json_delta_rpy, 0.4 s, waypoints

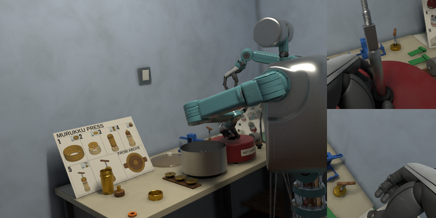R 512 -463 326, 0 0 -100, 100 0 0, 26, tips 15 27 124, 21 67 125, 4 67 125. L 397 -159 104, -14 -53 -84, -97 25 0, 20, tips 18 -22 108, 19 -69 108, 6 -45 63. Base. Camera -286 1405 528, 57 -81 -14, -82 -56 -10

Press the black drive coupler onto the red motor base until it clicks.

{"right": {"position": {"x": -0.8, "y": 11.8, "z": -3.6}, "rotation": {"roll": 0.0, "pitch": 0.0, "yaw": 1.5}, "thumb": {"thumb_x": 0.1, "thumb_y": 0.1, "thumb_z": 0.0}, "index": {"index_x": 0.0, "index_y": -0.1, "index_z": 0.1}, "middle": {"middle_x": 0.0, "middle_y": 0.2, "middle_z": 0.0}}, "left": {"position": {"x": -0.1, "y": -2.0, "z": 3.4}, "rotation": {"roll": -0.1, "pitch": -0.1, "yaw": 0.0}, "grip": 0.05, "thumb": {"thumb_x": 0.6, "thumb_y": -15.0, "thumb_z": -5.6}, "index": {"index_x": 0.8, "index_y": 14.2, "index_z": -6.5}, "middle": {"middle_x": 0.0, "middle_y": 0.0, "middle_z": -0.1}}, "base": {"forward": -0.1, "left": 0.1, "turn_left": 0.0}}
